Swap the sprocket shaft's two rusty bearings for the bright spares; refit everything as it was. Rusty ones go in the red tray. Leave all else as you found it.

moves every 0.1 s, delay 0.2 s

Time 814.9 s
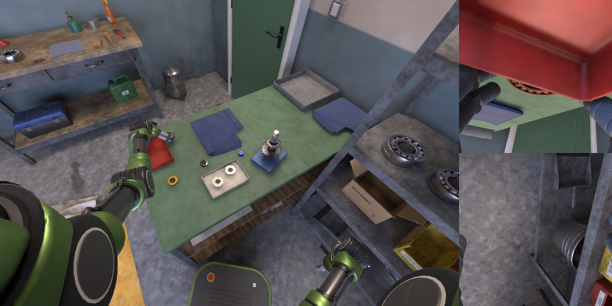C554 R608729278532591528569458558126t500425646i512574647m488574647e538653218 L412699425543582537424511564064t500541645i512460646m488460646e427629312

L501490499
L501484499
L501482499
L501484498
hold
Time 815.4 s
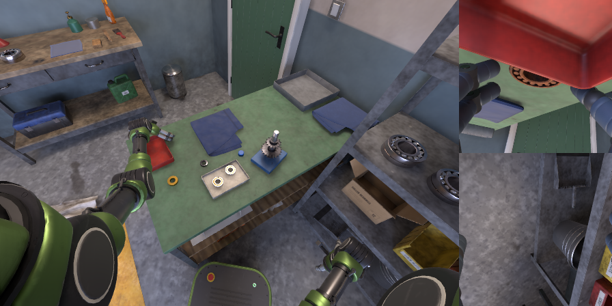C554 R608729278532591528569458558126t500425646i512574647m488574647e538653218 L412695425543582538424510564064t500542645i512460646m488460646e427630311

L500495499
hold
hold
hold
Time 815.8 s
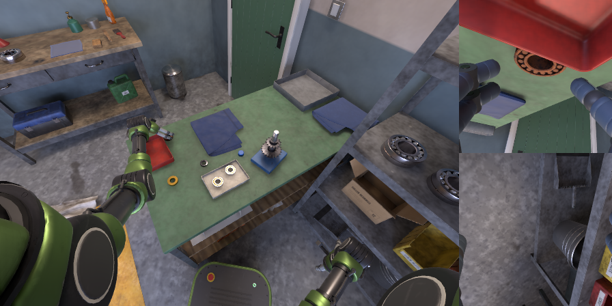C554 R608729278532591528569458558126t500425646i512574647m488574647e538653218 L412693425543582537424511564064t500542645i512460646m488460646e427631311

L500506499
L500512499
L500516498
L500514498
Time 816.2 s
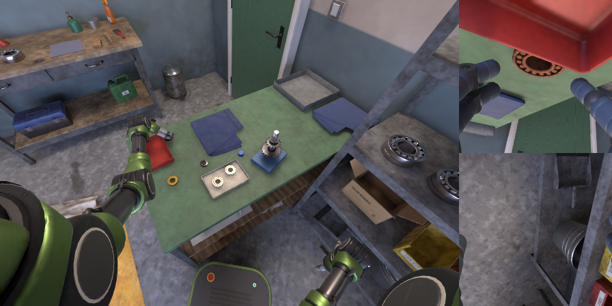C554 R608729278532591528569458558126t500425646i512574647m488574647e538653218 L412695425543582537424511564064t500542645i512460646m488460646e427630312

L500510498
L500504499
hold
hold
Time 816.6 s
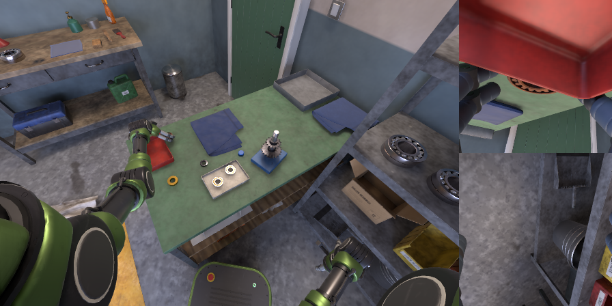C554 R608729278532591528569458558126t500425646i512574647m488574647e538653218 L412699424543582537424511564064t500542645i512460646m488460646e427629312

hold
L501493499
L501487499
L501482499
L501482498
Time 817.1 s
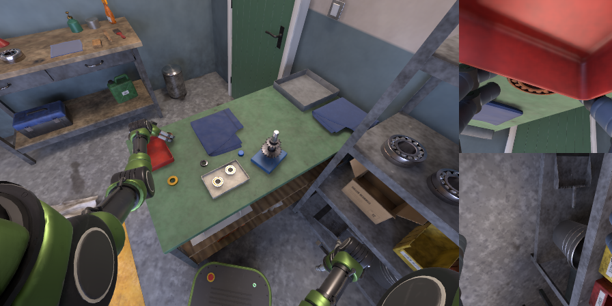C554 R608729278532591528569458558126t500425646i512574647m488574647e538653217 L412697425543582538424510564064t500542645i512460646m488460646e427630312

L500487498
L500492499
hold
hold
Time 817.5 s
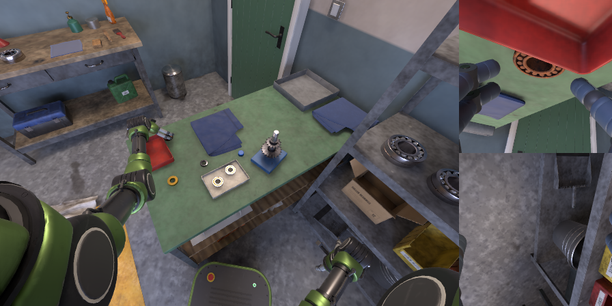C554 R608729278532591528569458558126t500425646i512574647m488574647e538653218 L412693424543582537424511564064t500542645i512460646m488460646e427631311

hold
hold
L501506499
L501513499
L501517499
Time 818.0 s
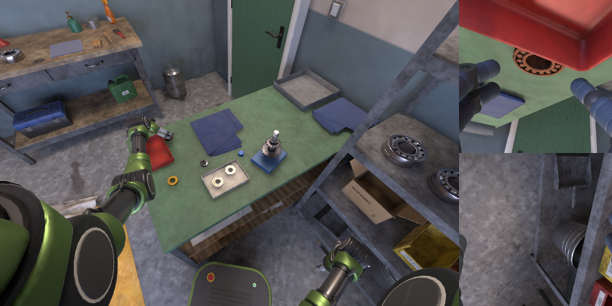C554 R608729278532591528569458558126t500425646i512574647m488574647e538653218 L412694425543582537424511564064t500542645i512460646m488460646e427631311

L501515499
L501509499
L501504499
hold
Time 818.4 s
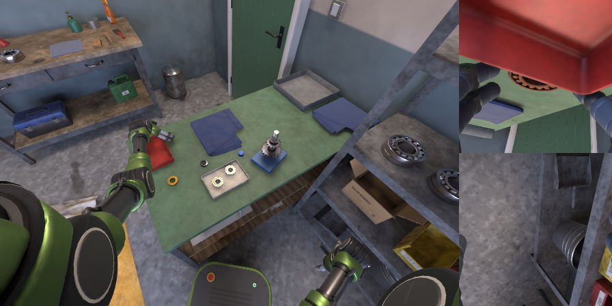C554 R608729278532591528569458558126t500425646i512574647m488574647e538653217 L412699425543582537424511564064t500542645i512460646m488460646e427629312

hold
hold
L500493499
L500487499
L500482499
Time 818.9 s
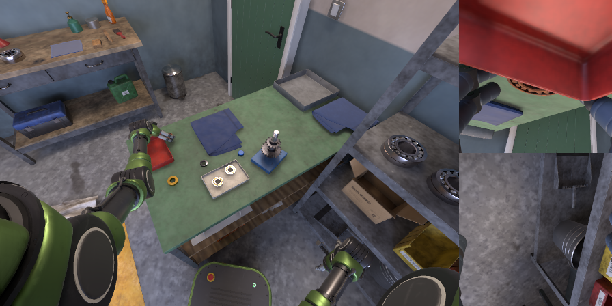C554 R608729278532591528569458558126t500425646i512574647m488574647e538653218 L412699425543582537424511564065t500542645i512460646m488460646e427629312

L501482498
L501487498
hold
hold
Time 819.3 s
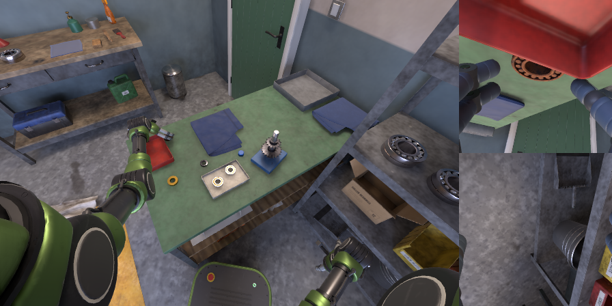C554 R608729278532591528569458558126t500425646i512574647m488574647e538653218 L412693425543582537424511564065t500542645i512460646m488460646e427631311

hold
hold
L500498499
hold
L500497499
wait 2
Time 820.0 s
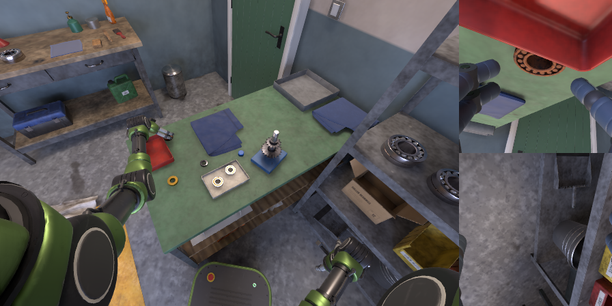C554 R608729278532591528569458558126t500425646i512574647m488574647e538653218 L412693425543582537424511564065t500542645i512460646m488460646e427631311

hold
L500506499
L500513499
L500517499
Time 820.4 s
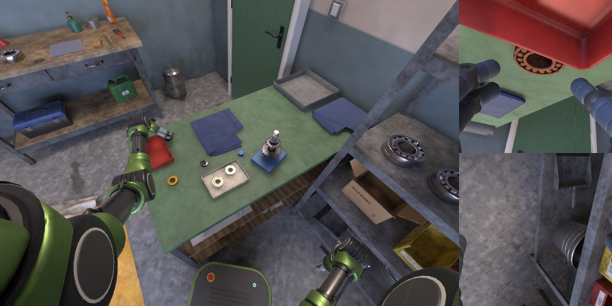C554 R608729278532591528569458558126t500425646i512574647m488574647e538653218 L412693425543582537424511564065t500542645i512460646m488460646e427631311

L501515499
L501510499500499500500
hold
hold
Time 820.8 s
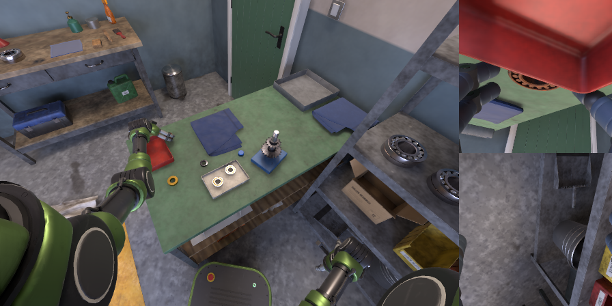C554 R608729278532591528569458558126t500425646i512574647m488574647e538653217 L412698425543582537424511564065t500542645i512460646m488460646e427629312

hold
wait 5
L501493499t500499500
L501487499
L501482499
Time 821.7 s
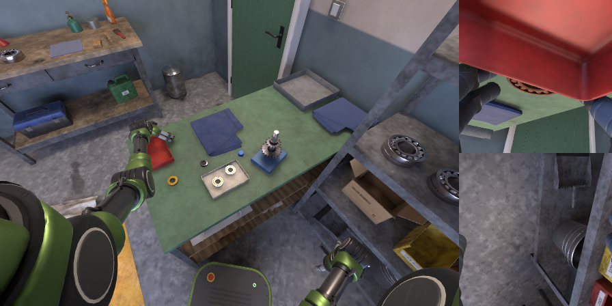C554 R608729278532591528569458558126t500425646i512574647m488574647e538653218 L412699425543582538424511564065t500542645i512460646m488460646e427630312

L501482498
L500487498
hold
hold
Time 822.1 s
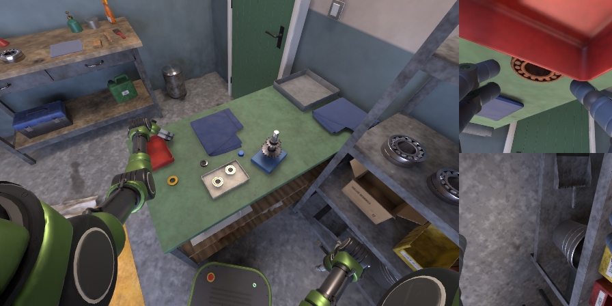C554 R608729278532591528569458558126t500425646i512574647m488574647e538653218 L412693425543582538424511564064t500541645i512460646m488460646e428631311

hold
L501506499
L501513499
L501516499
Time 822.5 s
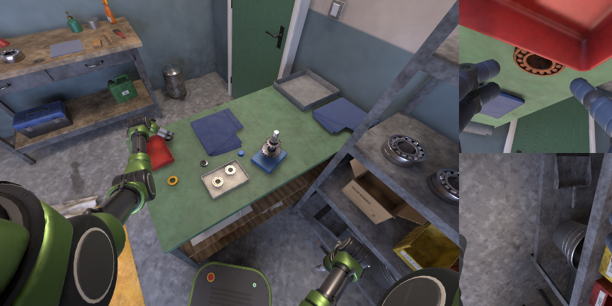C554 R608729278532591528569458558126t500425646i512574647m488574647e538653218 L412693425543582538424511564064t500541645i512460646m488460646e427631311

L501514500
L501509499
hold
hold
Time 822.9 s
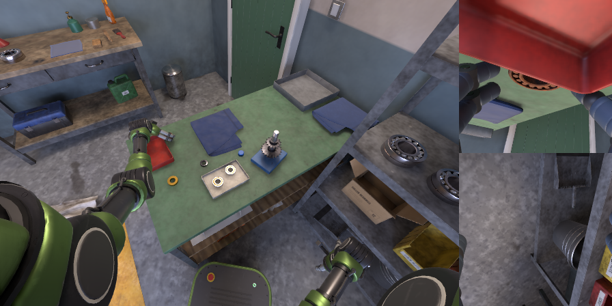C554 R608729278532591528569458558126t500425646i512574647m488574647e538653218 L412698425543582538424511564064t500541645i512460646m488460646e427629312

hold
L500493499t500501500
L500487499
L500482499
L501482498
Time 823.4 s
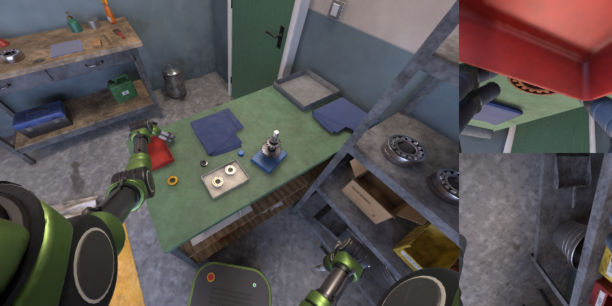C554 R608729278532591528569458558126t500425646i512574647m488574647e538653218 L412697425543582538424511564064t500542645i512460646m488460646e427630312

L501487498
hold
hold
hold
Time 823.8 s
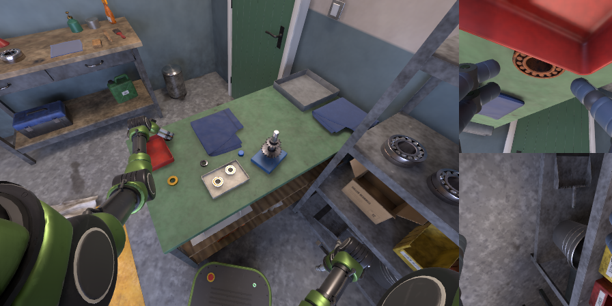C554 R608729278532591528569458558126t500425646i512574647m488574647e538653218 L412693425543582538424511564065t500542645i512460646m488460646e428631311

L500506500501501499500
L500513500
L500516499
L501514499
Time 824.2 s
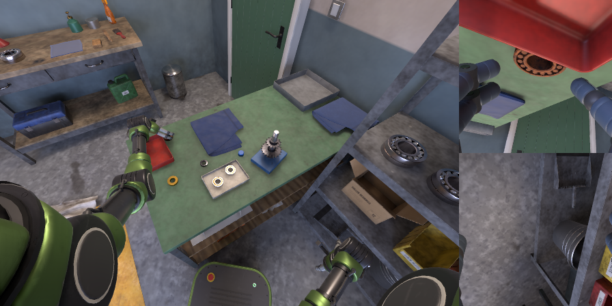C554 R608729278532591528569458558126t500425646i512574647m488574647e538653218 L412695425544582538424511564065t500542645i512460646m488460646e427630311

L501509498
L501504499
hold
L500499499
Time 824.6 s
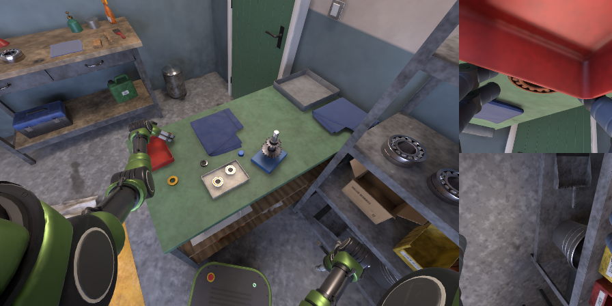C554 R608729278532591528569458558126t500425646i512574647m488574647e538653218 L413699425544581538424511564065t500542645i512460646m488460646e427629312

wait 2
L500493499
L500487499t500499500
L500482499
L501482498
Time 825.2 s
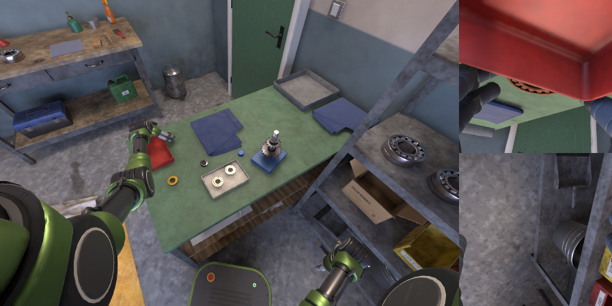C554 R608729278532591528569458558126t500425646i512574647m488574647e538653218 L413698425544581538424511564065t500542645i512460646m488460646e427630312

L501487498t500501500
Lt500501500
hold
hold
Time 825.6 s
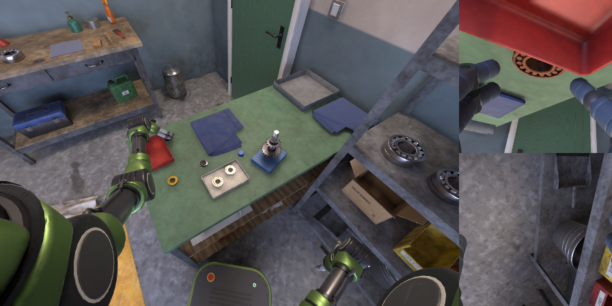C554 R608729278532591528569458558126t500425646i512574647m488574647e538653218 L413693425544581538424511564064t500542645i512460646m488460646e427631311

hold
L500505499
L500512499500500501500
L500516499
L501515499
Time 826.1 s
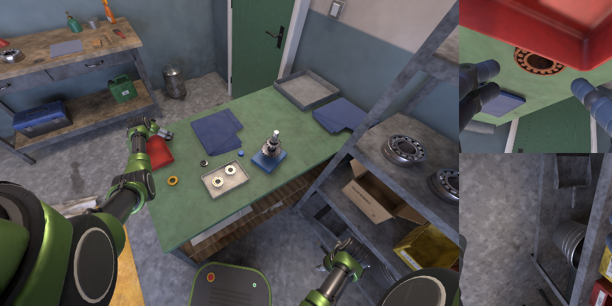C554 R608729278532591528569458558126t500425646i512574647m488574647e538653218 L412695425544582538424511564065t500542645i512460646m488460646e427631311

L501510499
hold
hold
hold
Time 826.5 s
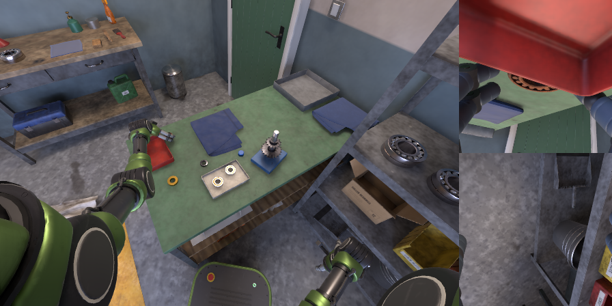C554 R608729278532591528569458558126t500425646i512574647m488574647e538653217 L413699425543582538424511564065t500542645i512460646m488460646e427629312

hold
L500493499t500499500
L500486499
L500482499
L501482498
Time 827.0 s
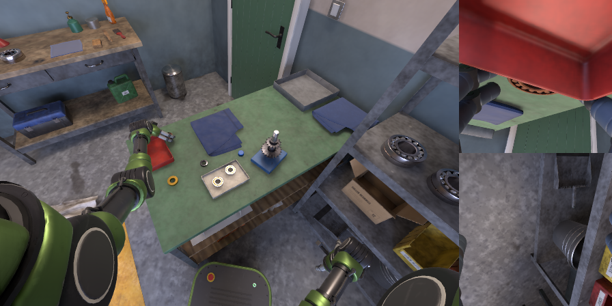C554 R608729278532591528569458558126t500425646i512574647m488574647e538653218 L413698425543582538424510564064t500542645i512460646m488460646e427630312

L501487498
hold
hold
hold
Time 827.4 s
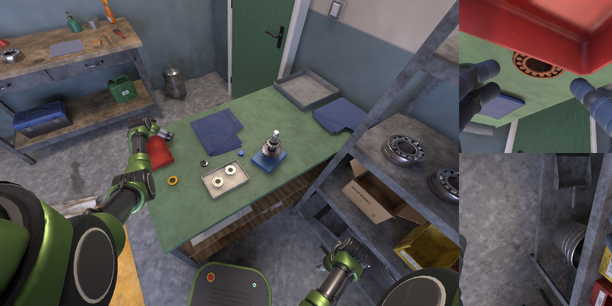C554 R608729278532591528569458558126t500425646i512574647m488574647e538653218 L412693425543582538424510564064t500541645i512460646m488460646e427631311

hold
L500506499
L500513499
L500516499
L500514499500499500500
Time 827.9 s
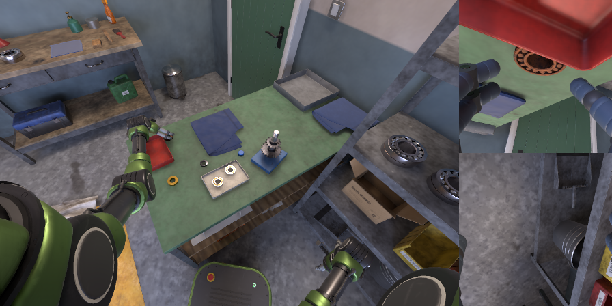C554 R608729278532591528569458558126t500425646i512574647m488574647e538653218 L413694425543582538424510564064t500541645i512460646m488460646e427631311

L500509498
hold
L500501498500500500500
hold
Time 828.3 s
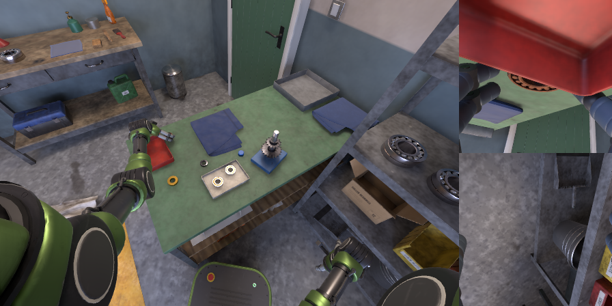C554 R608729278532591528569458558126t500425646i512574647m488574647e538653217 L412699425543582538424511564064t500541645i512460646m488460646e427630312

hold
Lt500501500
L501496499
L501490499
L501484500
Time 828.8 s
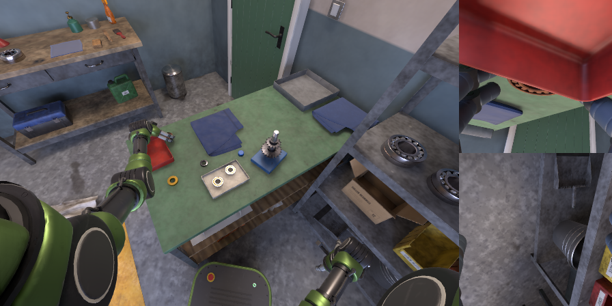C554 R608729278532591528569458558126t500425646i512574647m488574647e538653218 L412699425543582538424511564064t500542645i512460646m488460646e427630312

L501481499
L500484499
hold
L500495499
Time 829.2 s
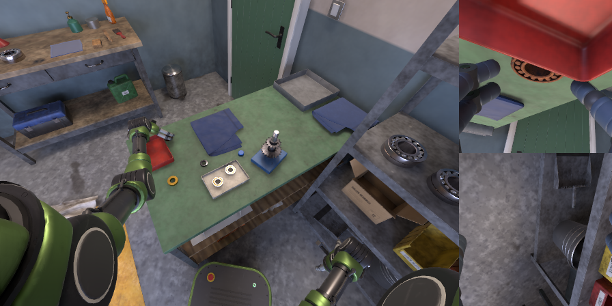C554 R608729278532591528569458558126t500425646i512574647m488574647e538653218 L412694425543582538424511564065t500542645i512460646m488460646e427631311

hold
hold
hold
L501506499
L501512499
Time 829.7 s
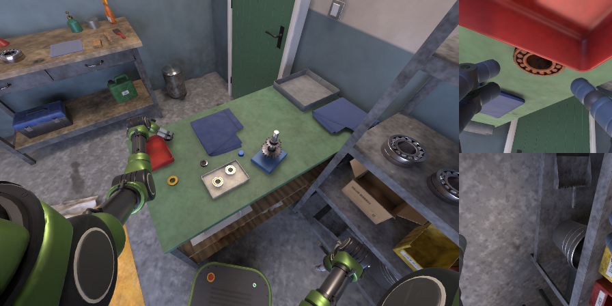C554 R608729278532591528569458558126t500425646i512574647m488574647e538653218 L412693425543582538424511564065t500542645i512460646m488460646e427631311

L501516499
L500514499
L500510498
hold
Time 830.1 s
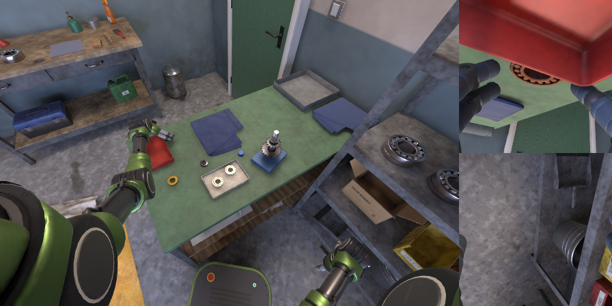C554 R608729278532591528569458558126t500425646i512574647m488574647e538653218 L412698425543582538424511564065t500542645i512460646m488460646e427630312

hold
hold
L501493499
L501487499
L501482500
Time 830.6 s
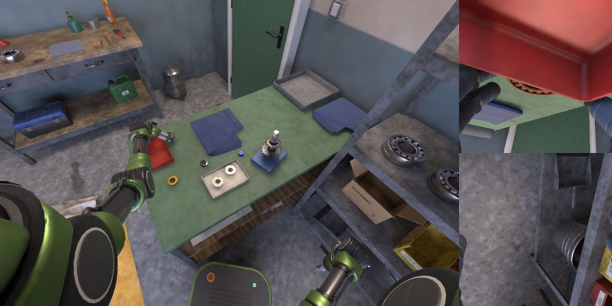C554 R608729278532591528569458558126t500425646i512574647m488574647e538653218 L412699425543582538424511564065t500542645i512460646m488460646e427630312

L501482499
L501486499
L500492499
hold
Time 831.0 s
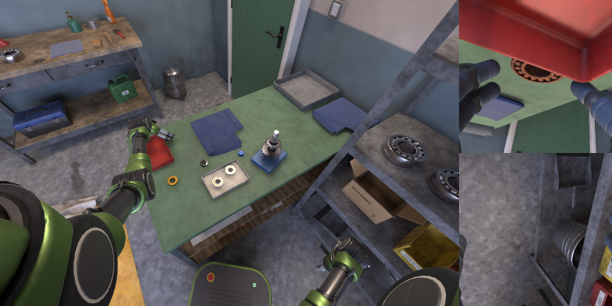C554 R608729278532591528569458558126t500425646i512574647m488574647e538653218 L412694425543582538424511564065t500542645i512460646m488460646e427631311

hold
L501506499
L501513499
L501516499
